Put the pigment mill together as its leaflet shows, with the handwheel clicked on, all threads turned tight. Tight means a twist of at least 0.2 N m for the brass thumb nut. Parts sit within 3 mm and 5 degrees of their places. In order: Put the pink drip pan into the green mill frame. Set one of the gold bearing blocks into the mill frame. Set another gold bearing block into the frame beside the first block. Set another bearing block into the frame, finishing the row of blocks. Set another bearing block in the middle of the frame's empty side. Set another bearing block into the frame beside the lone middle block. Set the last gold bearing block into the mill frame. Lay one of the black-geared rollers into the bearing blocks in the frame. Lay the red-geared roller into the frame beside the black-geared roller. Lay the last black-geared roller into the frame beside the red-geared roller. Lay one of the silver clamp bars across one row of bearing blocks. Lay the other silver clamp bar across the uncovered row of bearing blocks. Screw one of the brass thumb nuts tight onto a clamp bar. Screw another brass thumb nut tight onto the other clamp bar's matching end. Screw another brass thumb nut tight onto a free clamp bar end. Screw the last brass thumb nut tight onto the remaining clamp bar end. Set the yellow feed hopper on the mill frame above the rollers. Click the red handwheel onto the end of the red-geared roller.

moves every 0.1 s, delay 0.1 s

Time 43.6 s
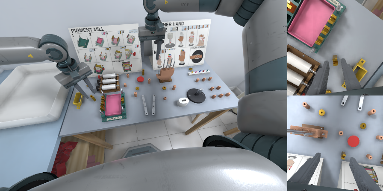C555 R510590380500600500402500482080e587516343 L425611326500600499438499422033e354530281

hold
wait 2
R500499498
R499499499 L500500499
hold
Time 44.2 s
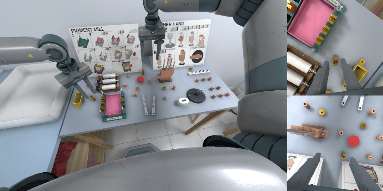C555 R510590380500600500402500482080e586516343 L425611326500600499438499422033e354530281

hold
L500499499
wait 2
L501508499
L501517499501499500500e500507503
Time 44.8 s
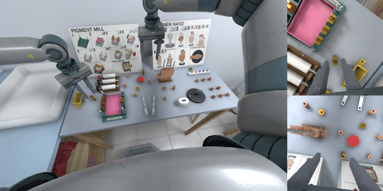C555 R510590380500600500402500482080e586516343 L424611326500600499438499422033e354530281

L501524499
L501523499
L500517499
L500511499
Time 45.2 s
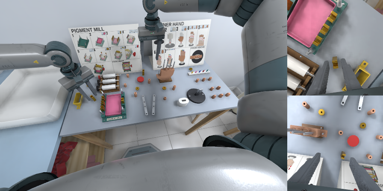C555 R510591380500600500402500482080e586517343 L425618326500600500438500421033e354533282

hold
L501502499500500500468
L501500499
hold
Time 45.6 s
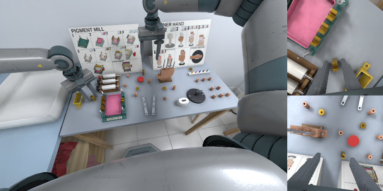C555 R510591380500600500402500482080e586517343 L424620326500600500438500421014e354534282

hold
L501497499
L502486499
L504472499500501500500
L510456499501507500500
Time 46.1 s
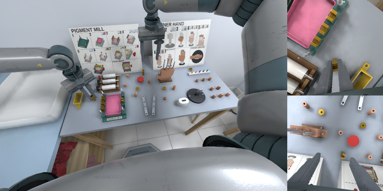C555 R510591380500600500402500482080e586517343 L425617326500600500438500421014e354533282

R501499498 L518445499500515500500e511470505
L529439499500522500500e520464513
L540439500500526500500
L554455499500528500500
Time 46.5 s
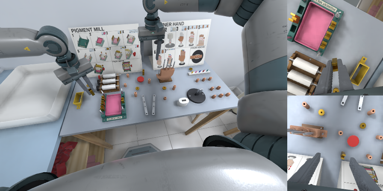C555 R510590380500600500402500482080e586516343 L432600326500600500425500434014e359522284

L566476499500529500500
L572502498500529500500e553495551
L573521499500529500500e556506553
L567532499500527500500e553514549
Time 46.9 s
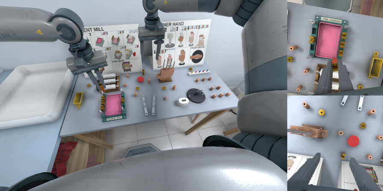C555 R510591380500600500402500482080e586517343 L452596326499600500408499461014e373518298

L558536498500524499500e549522543
L544535498500517499500e536522532
L529532498
L516523498
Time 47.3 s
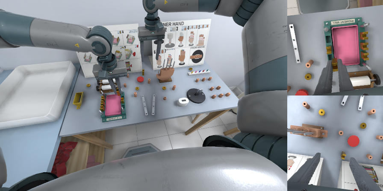C555 R509590379500600500402500482080e586516343 L468607326499600500402499481014e386524310

hold
hold
hold
hold
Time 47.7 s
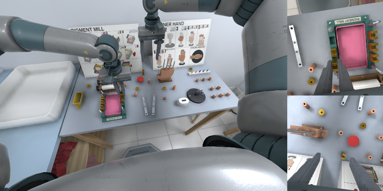C555 R510590379500600500402500482080e586516343 L470611326500600500402500482014e388526311

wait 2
L499500499
L499502499
L500504499
L500506499
L500506499
